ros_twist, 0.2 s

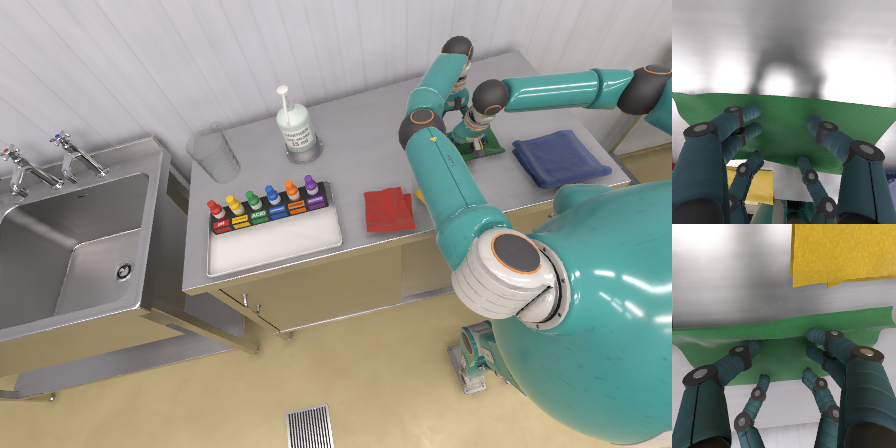R 477 84 924, 25 6 -97, 1 100 7, 50, tips 0 -34 145, 12 33 147, -12 33 147. L 554 83 920, -19 4 -98, 1 -100 -4, 49, tips 0 34 145, 12 -33 147, -12 -33 146. Base. Camera -119 417 1665, 53 6 -85, -18 -97 -18

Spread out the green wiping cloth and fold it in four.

right_twist: {linear: {x: 0.002, y: 0.002, z: -0.014}, angular: {x: 0.00, y: 0.00, z: 0.00}}
right_gripper: {position: 0.050}
right_thumb: {thumb_x: 0.000, thumb_y: 0.000, thumb_z: 0.000}
right_index: {index_x: 0.000, index_y: 0.000, index_z: 0.000}
right_middle: {middle_x: 0.000, middle_y: 0.000, middle_z: 0.000}
left_twist: {linear: {x: 0.000, y: 0.000, z: -0.011}, angular: {x: 0.00, y: 0.00, z: 0.00}}
left_gripper: {position: 0.049}
left_thumb: {thumb_x: 0.000, thumb_y: 0.000, thumb_z: 0.000}
left_index: {index_x: 0.000, index_y: 0.000, index_z: 0.000}
left_middle: {middle_x: 0.000, middle_y: 0.000, middle_z: 0.000}
cmd_vel: {linear: {x: 0.000, y: 0.000}, angular: {z: 0.00}}
